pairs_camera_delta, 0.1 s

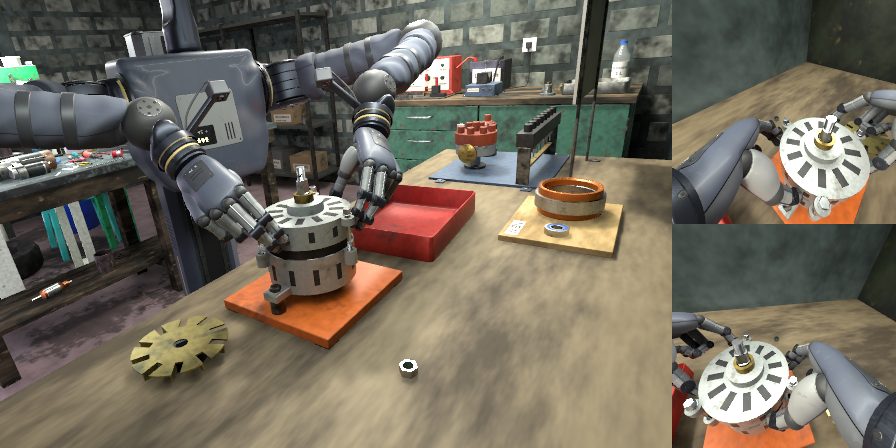R -94 8 593, 59 64 49, 39 31 -87, 74, tips 12 2 124, 21 93 125, 6 90 125, -10 40 66, -21 39 60. L 12 -20 632, -43 90 11, -41 -30 86, 74, tips 13 -2 124, 21 -92 125, 6 -89 125, -10 -41 66, -21 -39 60. Camera 345, -9 -92 -37

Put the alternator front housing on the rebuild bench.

R: position x=+14 y=-5 z=+7 rotation rx=+0.0 ry=-0.5 rz=-0.4 grip=-11 thumb thumb_x=+3 thumb_y=+4 thumb_z=+1 index index_x=+3 index_y=-3 index_z=+1 middle middle_x=+0 middle_y=+0 middle_z=+0 little little_x=+0 little_y=+0 little_z=+0 | L: position x=-17 y=+2 z=-4 rotation rx=-0.1 ry=+0.5 rz=+0.4 grip=-12 thumb thumb_x=+3 thumb_y=-3 thumb_z=+0 index index_x=+2 index_y=+4 index_z=+1 middle middle_x=+0 middle_y=+0 middle_z=+0 ring ring_x=+0 ring_y=+0 ring_z=+0 little little_x=+0 little_y=+0 little_z=+0
